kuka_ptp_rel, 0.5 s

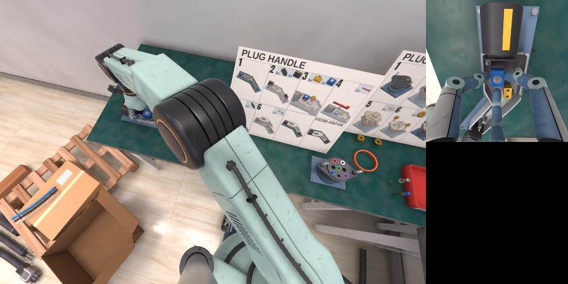R joints -67 55 57 -10 62 89, 227 622 53, -1 5 -100, 95 -30 -2, 32, tips 0 -24 146, 21 12 147, -21 12 147. Torso joints 189. Base. Camera 27 235 642, 32 16 -93, 45 -90 0

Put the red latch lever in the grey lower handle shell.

PTP_REL {A1 -0.95, A2 -1.19, A3 -4.17, A4 -0.47, A5 7.25, A6 0.33}
GRIP(32.0)
